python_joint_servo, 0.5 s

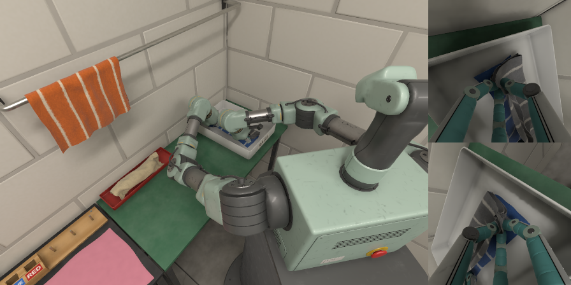R joints 80 -12 -98 67 100 -129 -7, 560 56 865, 41 -43 -81, -56 58 -59, 4, tips 0 -6 147, 10 6 147, -9 9 148. L joints 51 25 -34 77 77 -89 -164, 688 180 863, 48 -34 -81, 66 -47 59, 1, tips 0 10 147, 4 -6 148, -7 -5 148. Torso joints 349. Base. Camera -189 309 1625, 69 -9 -72, -16 -99 -3
right.servo_j([1.396, -0.214, -1.715, 1.175, 1.750, -2.248, -0.128])
right.gripper.move(0.004)
right.move_thumb(0.000, -0.006, 0.147)
right.move_index(0.010, 0.006, 0.147)
right.move_middle(-0.009, 0.009, 0.148)
left.servo_j([0.893, 0.431, -0.592, 1.337, 1.342, -1.561, -2.854])
left.gripper.move(0.001)
left.move_thumb(0.000, 0.010, 0.147)
left.move_index(0.004, -0.006, 0.148)
left.move_middle(-0.007, -0.005, 0.148)
torso.move(0.349)
base.move(0.000, 0.000, 0.000)

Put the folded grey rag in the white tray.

right.servo_j([1.386, -0.243, -1.727, 1.171, 1.756, -2.306, -0.069])
right.gripper.move(0.011)
right.move_thumb(0.000, 0.012, 0.137)
right.move_index(-0.012, -0.007, 0.133)
right.move_middle(0.013, -0.008, 0.132)
left.servo_j([0.852, 0.461, -0.567, 1.390, 1.335, -1.514, -2.880])
left.gripper.move(0.017)
left.move_thumb(0.000, -0.010, 0.136)
left.move_index(-0.017, 0.010, 0.131)
left.move_middle(0.017, 0.010, 0.130)
